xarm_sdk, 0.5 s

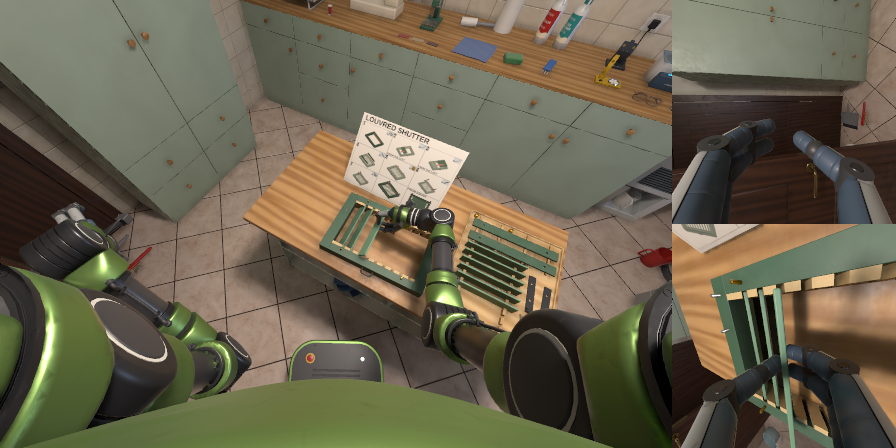R 586 -159 80, 23 49 -84, -39 -75 -54, 0, tips 0 -9 144, 12 9 146, -12 9 146. L 391 590 422, 64 72 -26, -20 -17 -96, 20, tips 0 19 146, 12 -18 147, -12 -18 147. Base. Camera 99 2 931, 49 1 -87, 2 -100 0
right.set_servo_cartesian([585.9, -159.2, 80.3, -147.2, 0.8, -26.8])
right.set_gripper_position(2)
right.move_thumb(0.0, -8.7, 143.7)
right.move_index(11.5, 8.7, 145.7)
right.move_middle(-11.5, 8.7, 145.9)
left.set_servo_cartesian([390.8, 589.6, 422.1, -105.1, 2.3, -42.3])
left.set_gripper_position(135)
left.move_thumb(0.0, 18.9, 145.7)
left.move_index(11.5, -18.3, 147.1)
left.move_middle(-11.5, -18.3, 147.1)
base.move(0.0, 0.0, 0.0)

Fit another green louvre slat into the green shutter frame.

right.set_servo_cartesian([592.3, -163.1, 73.6, -147.0, 0.4, -26.8])
right.set_gripper_position(0)
right.move_thumb(0.0, 17.4, 128.6)
right.move_index(11.5, -15.2, 132.7)
right.move_middle(-11.5, -15.2, 133.0)
left.set_servo_cartesian([391.0, 589.6, 422.0, -105.1, 2.3, -42.3])
left.move_thumb(0.0, 18.8, 145.7)
left.move_index(11.5, -18.2, 147.1)
left.move_middle(-11.5, -18.2, 147.1)
